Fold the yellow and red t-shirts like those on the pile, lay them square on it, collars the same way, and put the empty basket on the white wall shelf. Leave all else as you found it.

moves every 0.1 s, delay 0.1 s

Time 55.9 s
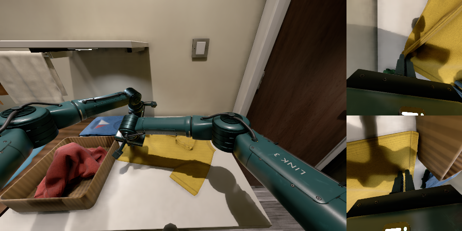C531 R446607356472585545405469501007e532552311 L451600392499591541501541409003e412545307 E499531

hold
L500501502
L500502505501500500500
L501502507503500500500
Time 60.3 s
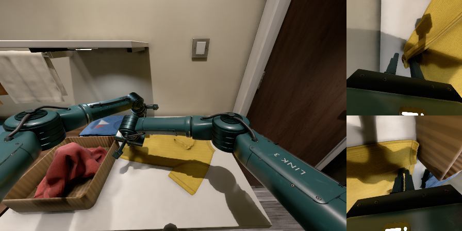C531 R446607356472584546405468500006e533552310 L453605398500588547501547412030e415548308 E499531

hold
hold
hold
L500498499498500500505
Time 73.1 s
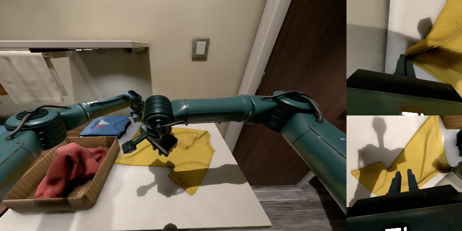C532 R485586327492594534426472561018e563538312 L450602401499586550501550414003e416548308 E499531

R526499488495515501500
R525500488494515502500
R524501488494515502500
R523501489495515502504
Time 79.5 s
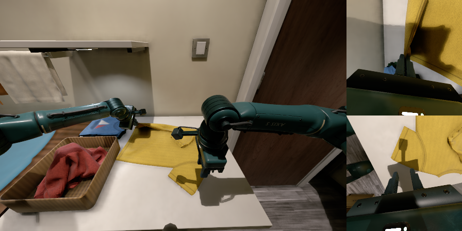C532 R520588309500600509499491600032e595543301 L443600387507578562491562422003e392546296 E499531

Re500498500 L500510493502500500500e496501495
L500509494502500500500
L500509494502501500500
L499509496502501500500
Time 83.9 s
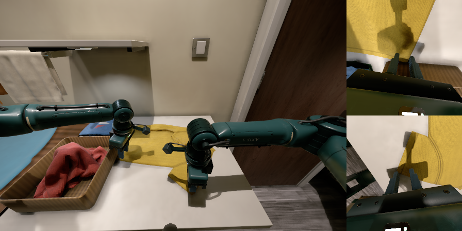C532 R513604306500600500509500600028e588551305 L443604337479598503489500401028e392538295 E499531

R500508500 L500507501
R500509500 L500508501
R500509500 L499508501
R500508501 L499508501e501501501
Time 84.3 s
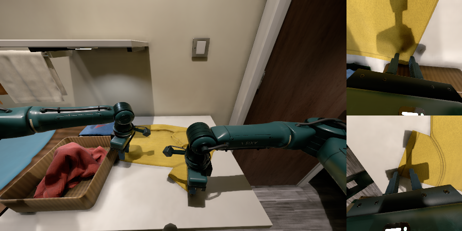C532 R513607306500600500509500600028e588553305 L443607338479598502488500401028e393539295 E499531

R500506501 L500506501e500499500
R500505500 L500504501
hold
L500502500
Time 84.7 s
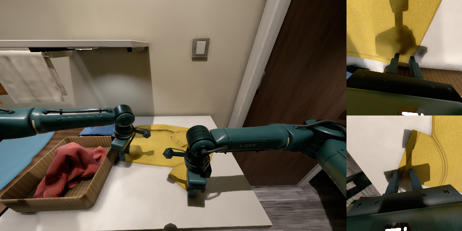C531 R513609306500600501509499600028e588554305 L442609338479598503489500401028e393539296 E499531

hold
hold
R501503501499500500494 L500502501500500500494
R501503502499500500490 L500502502500500500490
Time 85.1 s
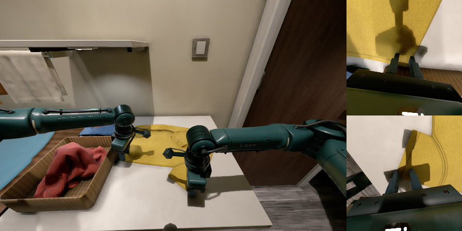C531 R513609306500600501509499600028e588554305 L442609338479598503489500401028e393539296 E499531

L500502502
R500502501500500500492 L500502501499500500492
R500502502 L500502502
R501502502499500499497 L500502502499500500497
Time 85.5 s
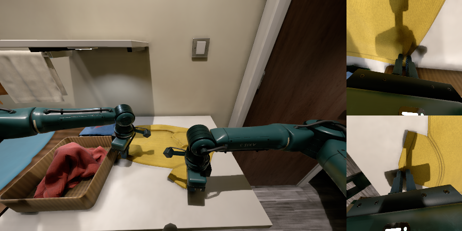C532 R513609307500600501509499600011e588554305 L442609339480598503489500401010e393540296 E499531

R501502502 L500502502
R500502502500500500495 L500502502500500500495
R500502502
R501502502 L500502502
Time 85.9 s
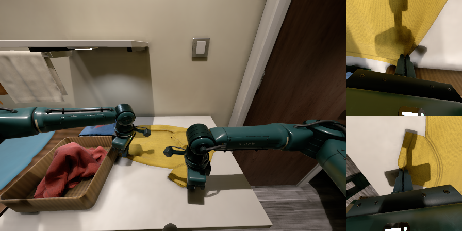C531 R513609308500600500509500600002e588554305 L442609340480598503489500401003e394540296 E499531

hold
hold
hold
hold
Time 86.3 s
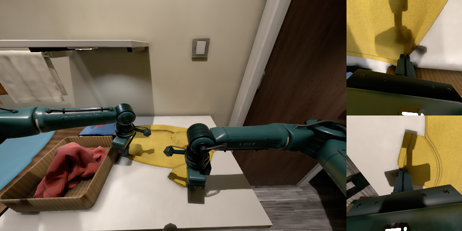C531 R513609308500600500509500600002e588554305 L442609340480598503489500401003e394540297 E499531

hold
R500497501 L501500500
R500490503 L501497501499499500500
R501483505501500500500 L500495501
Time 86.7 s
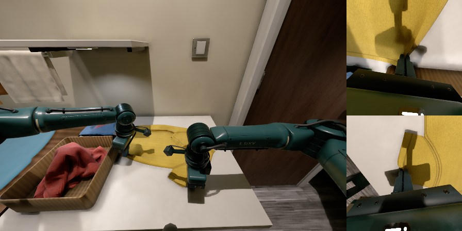C532 R513608308500600500509500600002e588554304 L443608340480598502489500401003e394540296 E499531

R501479506 L500493501498500501500
R501478507501500499500 L500492502498500501500
R501480508501500499500e499485501 L501493503498500500500
R500482509 L500494502498499500500
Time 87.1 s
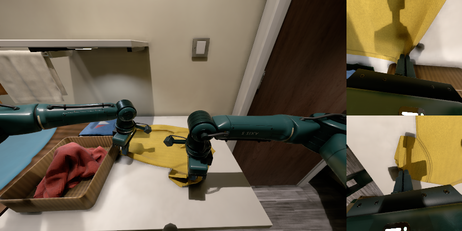C532 R513600311500600502509498600002e588550305 L443605341479598500489498401003e395539297 E499531

R501484510501500500500 L500495502498499500500
R501486511501500500500 L500496502498500500500
R501487512 L501496503498500500500
R501488513 L501496503498499501500
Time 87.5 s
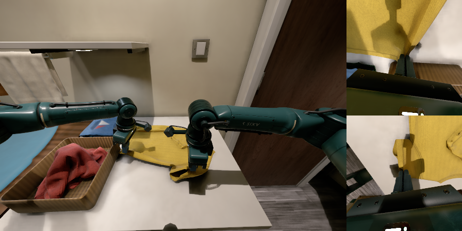C532 R514594315500600503509497600002e588546305 L443604342479598497490495401002e396538298 E499531

R501489515 L500497503497499501500
R502489517 L500497504
R502490519499500500500 L500497504498500500500
R501490520 L500497504497500500500
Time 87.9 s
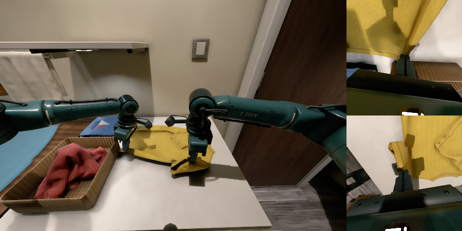C532 R515589322500600503509497600002e588544305 L443603344478597494491492401002e398538299 E499531

R501491521 L500497504497499500500
R502492522 L500498504497499500500
R502494522 L500498505497499501500
R502495522499500500500 L501499505497500501500
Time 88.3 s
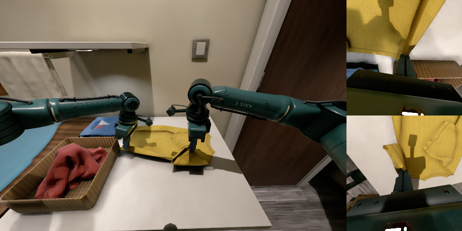C532 R515585331500600501509499600002e586542306 L443602345478597489492487401002e400538300 E499531

R502496522 L501499504498500500500
R502497521 L500499504498499500500
R502499520500500500500 L500499504497499501500
R502501520499500500500 L500500505497499501500
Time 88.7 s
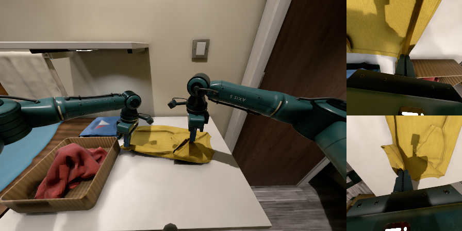C532 R516584339500600500509500600002e583542307 L443601347478596486493484402002e403538302 E499531

R502503521 L501501504497499500500
R502504521499500500500 L500501504497500500500
R501506521 L500501504497500500500
R501507521499500500500 L500502504497499501500
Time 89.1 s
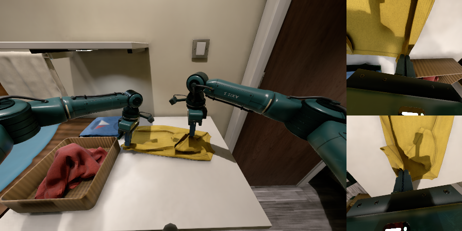C532 R517585348500600498509502600002e580542308 L443601349478596481493479402002e406539304 E499531

R502508520499500500500 L501502504497499501500
R502509519499500500500 L501502504497499500500
R502509519499500500500 L501501504496499500500
R501509518499499500500 L500501504
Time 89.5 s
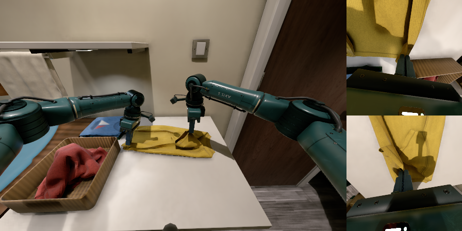C532 R518588357500600496510504599002e575543310 L444602351477595476495475403002e410541305 E499531

R501510517499499500500 L500502504497500501500
R501512516499500500500 L500503503496500501500
R501513515498500500500 L500503503496499501500
R501515514498500500500 L500504504497499500500
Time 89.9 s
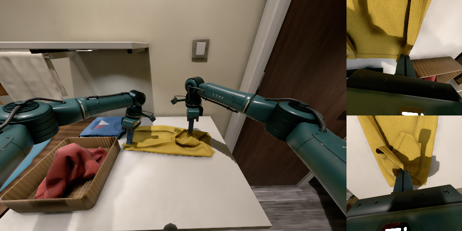C532 R518593364500600494509506599002e569545311 L444603352477593471496470405002e414542307 E499531

R501515513498500500500 L500504503497499500500
R501516512 L501504503497499500500
R501516510499500500500 L501504503497499501500
R501513508499500500500 L500503502497500501500
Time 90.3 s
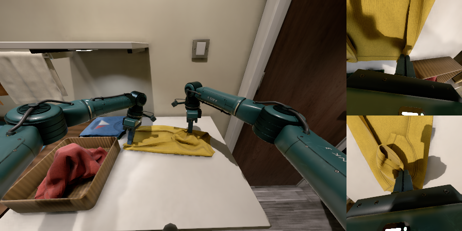C532 R519599369499600491509509599002e563548312 L444604354477592467497466406002e418544308 E499531

R501509506 L500502501
R500505502 L500501501
hold
hold
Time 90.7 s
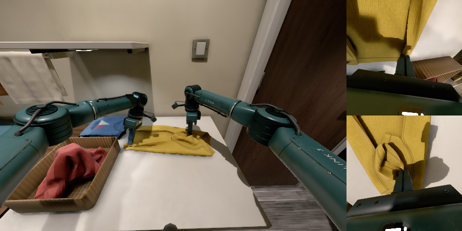C532 R519603371499600490509510599002e560550313 L444605354476591465497464407002e420545309 E499531

hold
hold
R500500500499500500500
R500501501 L500500500499499500500
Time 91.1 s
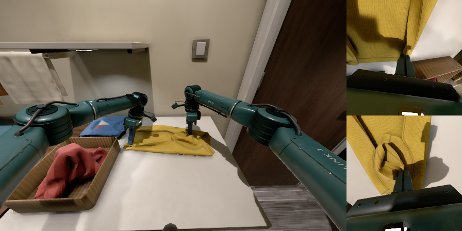C532 R519603371499600490509510599002e560550313 L444605354476591465497464407002e420545309 E499531

R500502501 L500501500
R500503502 L500503501498500500500
R500504502499500500500 L500503501498500500500
R500504502 L500503500
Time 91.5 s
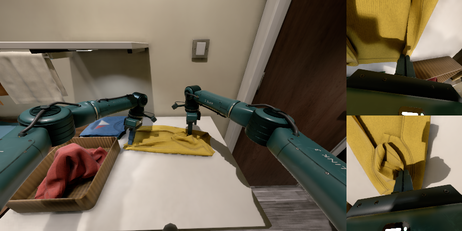C532 R519604371499599489509511599002e559550313 L444606355477590463498462408002e421546309 E499531

R500504501499500500500 L500503500499500500500
R500502501 L500502500498500500500
hold
hold
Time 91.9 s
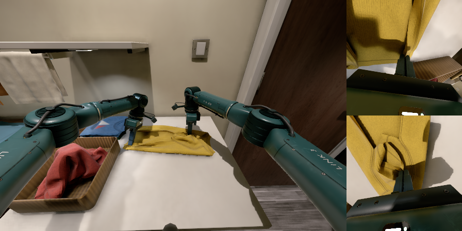C532 R519605372499599488509512599002e556551313 L444607355477589462498460408002e423547310 E499531

R500500500
hold
hold
hold
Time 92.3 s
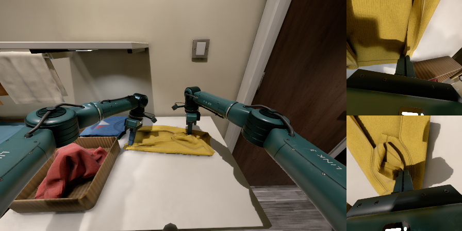C532 R519605372499599488509512599002e556551313 L444607355477589461498460408002e424547310 E499531

hold
R500500500500500500515 L500500500500500500514
R500500500500500500514
hold
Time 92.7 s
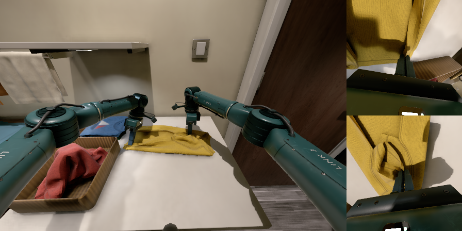C532 R519605372499599488509512599009e556551313 L444607355477589462498460408008e423547310 E499531

hold
hold
hold
hold
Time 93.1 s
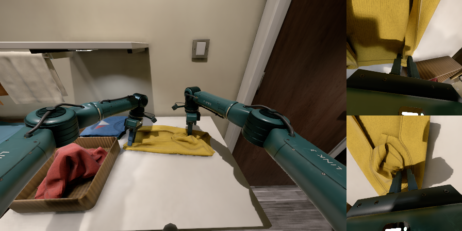C532 R519605372499599488509512599016e556551313 L444607355477589462498460408016e423547310 E499531

hold
hold
R500494505502500500505 L499495507502500500500
R500487510505500500500 L499490512504501500504
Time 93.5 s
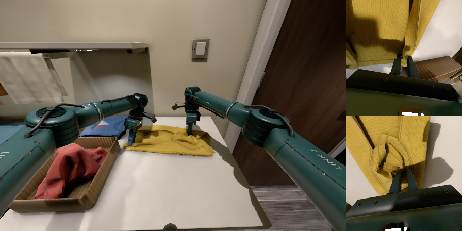C532 R519605372499599488509512599018e556551313 L444607355477589462498460408016e424547310 E499531

R502481507507503499500 L503484511507502498500
R505479499509506499500 L506481506510504496500
R508478491510508499500 L507480503512505495500
R510479485509508499504 L508480500512505494504e475482491
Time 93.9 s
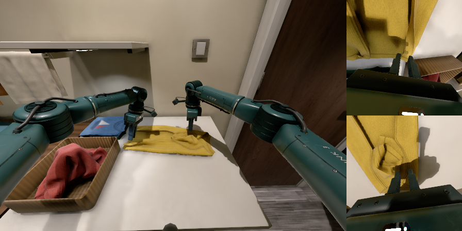C532 R520597374500600500515500599021e561547313 L445600359479594473493471404020e421543309 E499531

R511483483507509499500 L507483498511505494500e476483490
R511488482506510499500 L505486496509506495500
R512490481504511499500 L505489494506507495500
R512493479502512499503 L505491493503508495504
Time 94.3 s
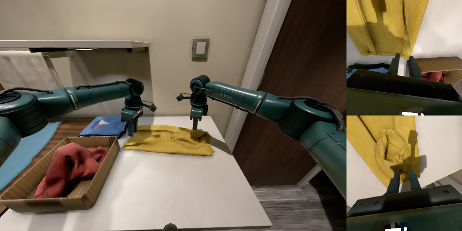C532 R525589366503599511528489595025e576543310 L448592358485598489483487402024e411536305 E499531

R513493478501513499500 L505491491502508495500
R513494476501512499500 L506491490502509496500
R513494474501512499500e520492490 L506492488502509496500
R514495472501512499504e522493488 L507493487502508495504
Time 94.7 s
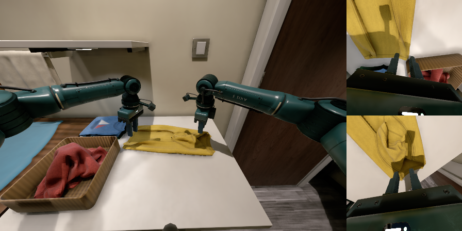C532 R530587357507599513545486588028e586542306 L451589354490599494470492405028e406534302 E499531

R514495470500513499500 L507494486502508495500
R515496469500513499500 L507495485502508496500
R514497470501512500500 L507496484502508496500
R514498471501510500500 L506497484501507496500
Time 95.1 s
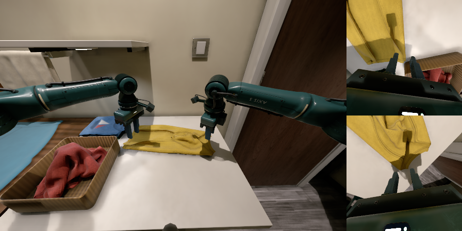C532 R536585344510599513560484578032e595539301 L454586347496600499459497409032e400533299 E499531

R511499476500508499500 L505498486501506497500
R508500482500506499505 L504500490501505498505
R504500490500504500500 L502500495
L500500498499501500497
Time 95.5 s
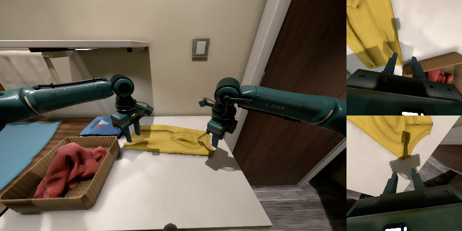C532 R541584335512598513568482571037e601539296 L456586342500600501451500413037e396534297 E499531

R500500500499500500497 L500500500499500500500
hold
hold
hold
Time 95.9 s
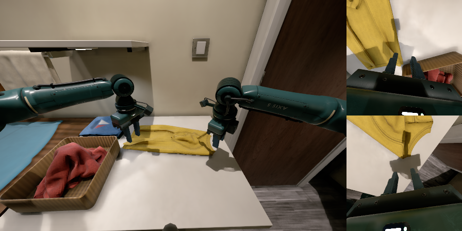C532 R541584334512599512569483570034e602539296 L456585342500600500451500413034e396534297 E499531

hold
B500498499
B501494495
B503487490
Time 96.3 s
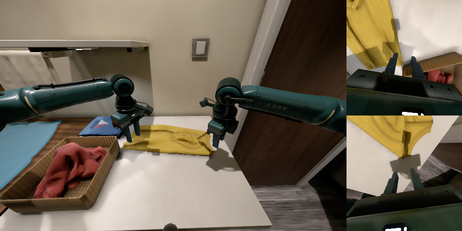C532 R541584335512599512569483571034e601539296 L456586342500600500451500413034e396534297 E499531

B504481484
B505475480
B506470476
B507466473
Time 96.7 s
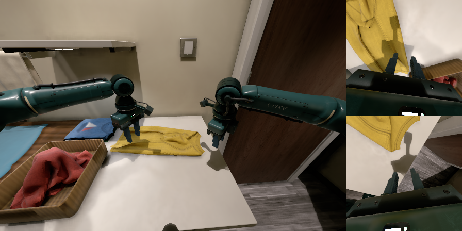C532 R541584335512599512569483571034e599539296 L456585342500600500451500413034e394534296 E499531

B508465472
B508465472
B507466472
B506469474
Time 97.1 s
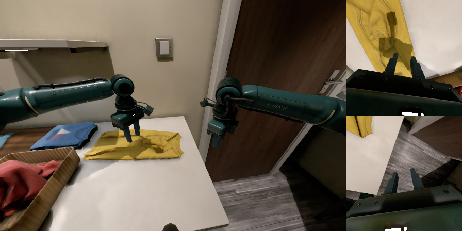C532 R541584334512599512569483571034e599539296 L456586342500600500451500413034e394534295 E499531

B506472477
B505477482
B504483486
B502490492
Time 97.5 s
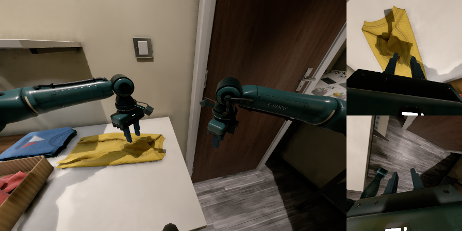C532 R541584334512599512569483571034e600539296 L456585342500600500451500413034e395534296 E499531

hold
hold
R491500499501502502500 L501500504500504500500 B500500500
R483500498501504504500 L504501508499507500500
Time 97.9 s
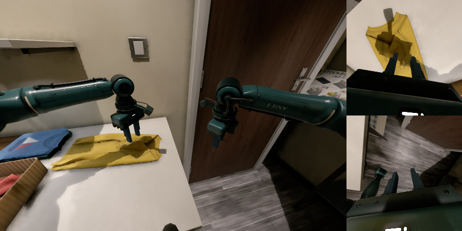C532 R541584335512599512569483570034e602539296 L456585342500600500451500413034e396534297 E499531

R476502498502505505500 L506501512499511501500
R470502498502507507500 L507502514499513501500
R467503498502507508500 L507502515499514501500
R468503498503507507503 L508503515499514501503
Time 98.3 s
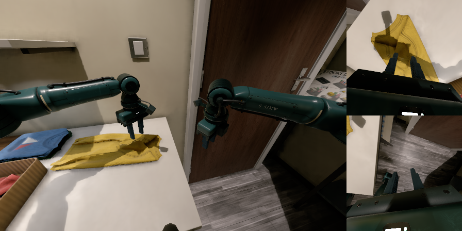C532 R529585334504599514576487564034e598540299 L458586348499600498437498423034e401534300 E499531

R469504498503507507500 L508503515500515501500
R468505498502507508496 L508504514500515500496
R469506499502508508500 L508504514499514500500
R469506500503508507500 L509505514499514501495
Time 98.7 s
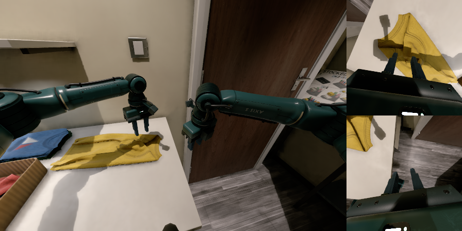C532 R516587333496598518583494555033e591542303 L462587354497600498422496438033e407536304 E499531

R470506500503507507500 L509506514500514501500
R470506500503507507500 L509506514500514501500
R470507501504509507500 L509506514501513501500
R470509501505510506500e479502508 L509508513502512502500
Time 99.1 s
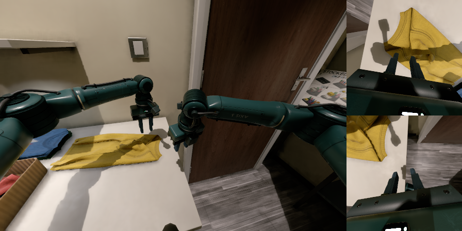C532 R503589333489596524589500545033e584544307 L465590360495600498411495456032e415538307 E499531

R470511500505511505500 L509510513503512503500
R471511501505511505500 L510512513503512502500
R472513502505511505500 L510514513503512502500e514503503
R472514502506511505500 L509515513503512502500
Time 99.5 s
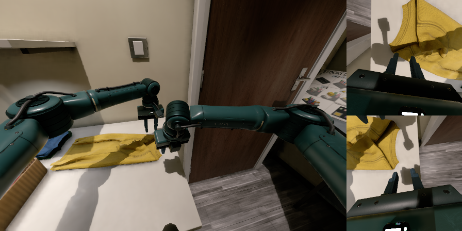C532 R491594334486593533595504530033e574546310 L469594365492600503404493472032e422540309 E499531

R472514502505510505500 L509514512503512502500
R475514502505509504500 L509515511503510502500
R481511502504507503500 L507512508502508502500
R487508501503506502500 L505508506502506501500
